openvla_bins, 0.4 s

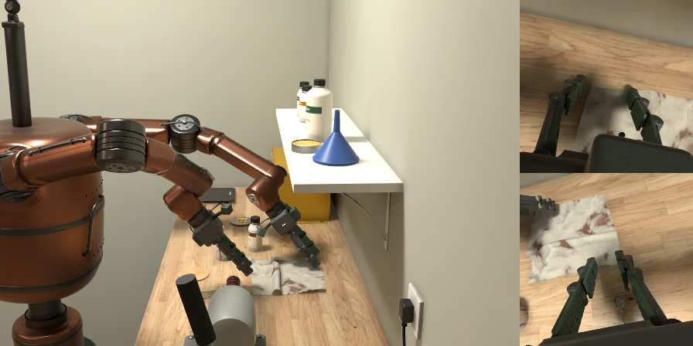R -43 259 1678, 64 71 27, 9 29 -95, 34. L 168 259 1872, 62 76 19, -7 30 -95, 75. Camera 811, -1 -96 -28

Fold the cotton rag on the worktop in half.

128 128 128 128 128 128 63 85 106 119 126 126 128 109
